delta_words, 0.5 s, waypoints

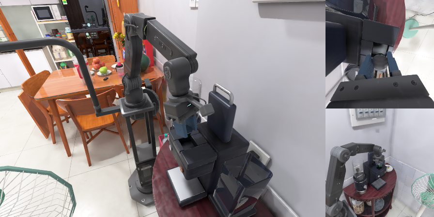R 60 323 354, 17 97 -19, -74 0 -67, 35. Camera 634, -2 57 82, 100 4 0

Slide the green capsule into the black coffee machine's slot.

R right 8 down 2 near 3 tipaway 0 close 1
